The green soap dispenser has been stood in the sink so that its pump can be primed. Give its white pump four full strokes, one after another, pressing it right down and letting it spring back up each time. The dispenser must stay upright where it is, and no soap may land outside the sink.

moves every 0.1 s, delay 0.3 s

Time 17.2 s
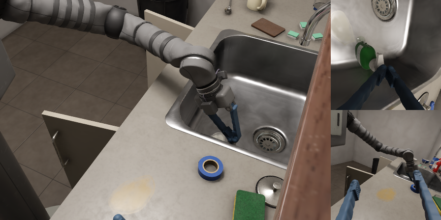C547 R466638312511507599591459493124e384667260 L551688396547583470570444455000e463640475

L500489500
L500488500500500501500
L500490500
L501494500
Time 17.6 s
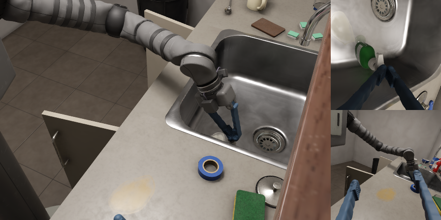C547 R466638312511507599591459493124e384667260 L551686396546584470570445454000e463639475

L501502500
L499515500
L497526500500500501500
L496529501
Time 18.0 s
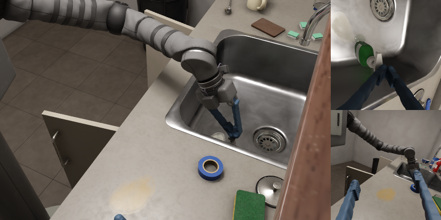C547 R466638312511507599591459493124e384667260 L551683396546584470570446454000e464637476

L495531501501500502500
L494528501
hold
hold
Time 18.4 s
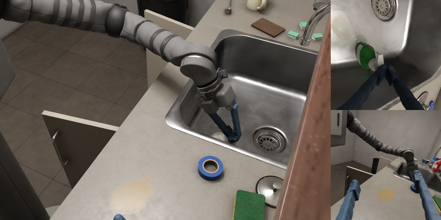C547 R466638312511507599591459493124e384667260 L551687396546583470570445455000e463639475

hold
hold
hold
L496516501e497508496
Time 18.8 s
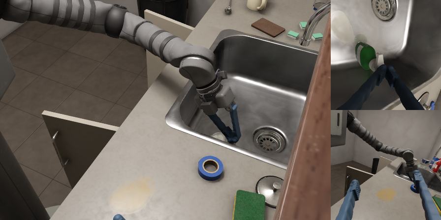C547 R466638312511507599591459493124e384667260 L551688396547583470569444454000e463640475

L498507500500499503500e499504497
L500493500500499502500
L499481500
L492473504497497504500
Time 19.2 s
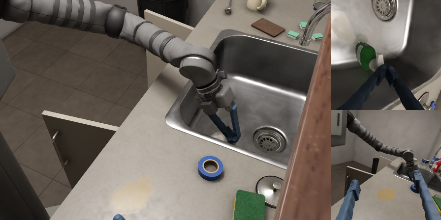C547 R466638312511507599591459493124e384667260 L551688396546583470570445454000e463640475

L483468508494494507500
L474463515491491510500
L467461518489490513540
L464459522487489515540
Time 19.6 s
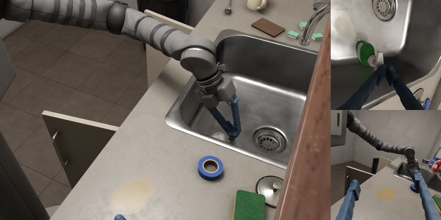C547 R466638312511507599591459493124e384667260 L549681397544584470573446457000e464637476

L462459525487489515540e484490531
L462459526487489516540e483491530
L463461526487489515540
L469466523489490513540
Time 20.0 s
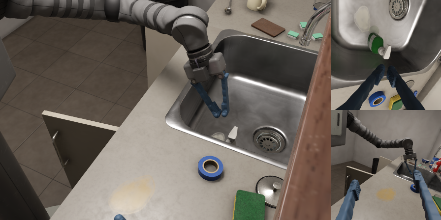C547 R466638312511507599591459493124e384667260 L538667404536586463585454474018e461632486

L475474518491492511540
L485484510495496507538
hold
L498498501
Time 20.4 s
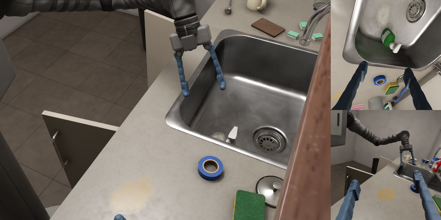C547 R466638312511507599591459493124e384667260 L526653413527585455594466492093e455629496

hold
hold
hold
hold
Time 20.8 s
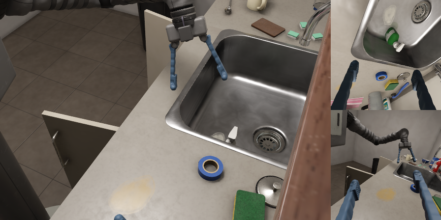C547 R466638312511507599591459493124e384667260 L523651414525585453595470496124e453628499

hold
hold
hold
hold
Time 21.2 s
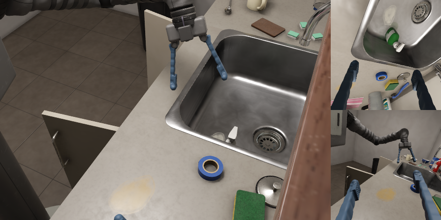C547 R466638312511507599591459493124e384667260 L523651414524585453595470495124e453628499

hold
hold
hold
hold
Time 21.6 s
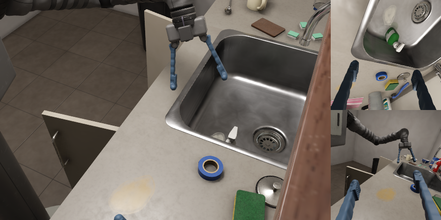C547 R466638312511507599591459493124e384667260 L523651414524585453595470495124e453628499

hold
hold
hold
hold
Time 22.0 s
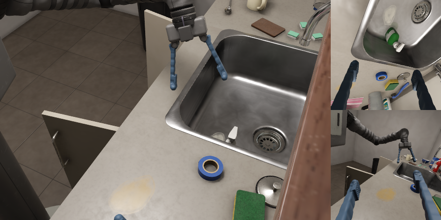C547 R466638312511507599591459493124e384667260 L523651414524585453595470495124e453628499

done
